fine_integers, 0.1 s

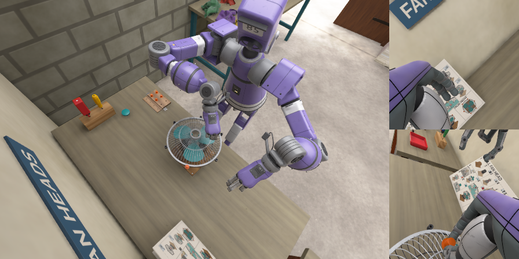R 372 106 293, 0 2 -100, 59 81 2, 3, tips 16 34 124, 16 58 125, 6 45 63, -10 43 56. L 478 320 359, 10 -3 -99, -96 25 -10, 64, tips 15 -7 124, 24 -86 125, 7 -87 125, -10 -40 66. Base. Camera 760 291 1040, -41 -30 -86, -70 71 8
37201,10562,29295,-9784,-29819,-305,255,1559,3415,12374,1590,5822,12498,629,4518,6301,-989,4295,5570,47764,32016,35917,-18805,24345,-1277,6442,1517,-673,12436,2388,-8575,12529,666,-8654,12542,-991,-4017,6595,0,0,0

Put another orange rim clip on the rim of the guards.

38433,14306,27595,-12352,-28868,-308,0,1646,4122,12177,1695,5167,12334,624,4516,6286,-991,4298,5562,47757,32020,35920,-18803,24352,-1301,6469,1525,-651,12435,2383,-8534,12529,671,-8673,12544,-992,-4016,6605,2,-8,1
